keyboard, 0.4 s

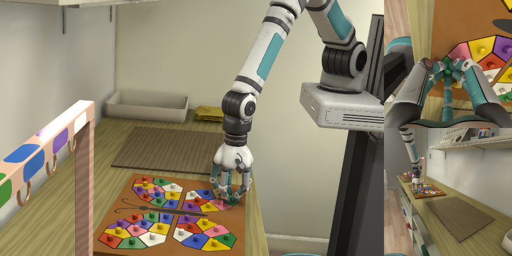R 141 519 1136, 1 100 0, -66 1 75, 19, tips 0 -17 146, 17 -5 146, 10 14 146, -10 14 146, -17 -6 146. Base. Camera 1313, 2 28 96, 100 -7 0

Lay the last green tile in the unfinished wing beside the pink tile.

> r31 z2 thumb 0 -1 0 index 1 0 0
